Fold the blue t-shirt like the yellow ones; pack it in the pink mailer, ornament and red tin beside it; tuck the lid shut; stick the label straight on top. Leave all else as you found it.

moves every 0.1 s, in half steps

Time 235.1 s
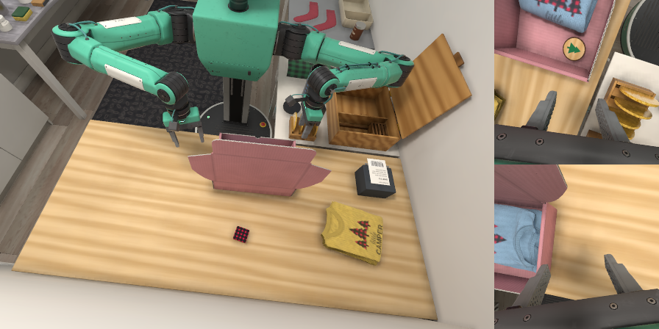C563 R458674360511597478403506477077e369624420 L565673379498599486497514599057e644637429

L528484522494492501500
L518490516496494502500
L509494509
hold
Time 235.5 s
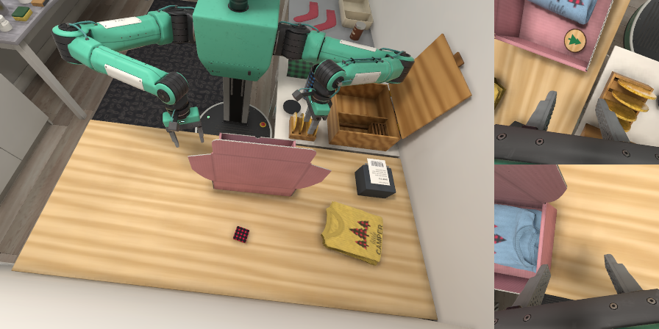C563 R458674359511597478403506477077e369624420 L569671382498599483494517598057e648639435

hold
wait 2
L499500503
R500500504 L500500504
R501500506 L501498506 B501499500
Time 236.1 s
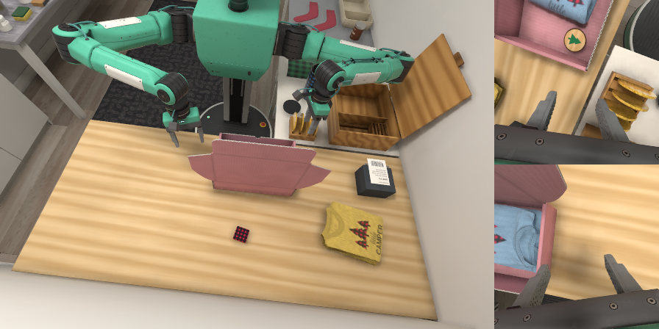C563 R458674360511597478403506478077e369624420 L569671382498599483494517598057e648639435

R502500508 L502498508 B503498500
R504502509 L502498508 B504497500
R504502509 L504500509 B505497500
R506500513 L506500513 B505496500
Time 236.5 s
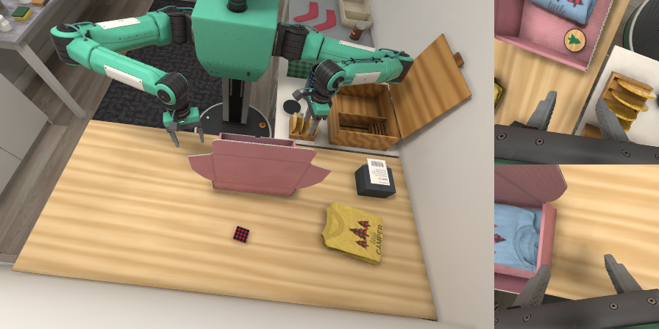C563 R458674359511597478403506477077e368623418 L569671382498599483494517598057e647639436

R509498516 L509500514 B506496500
R510500517 L509498516 B507495500
R512502516 L510498517 B508494500
R512502516 L511500519 B509494500
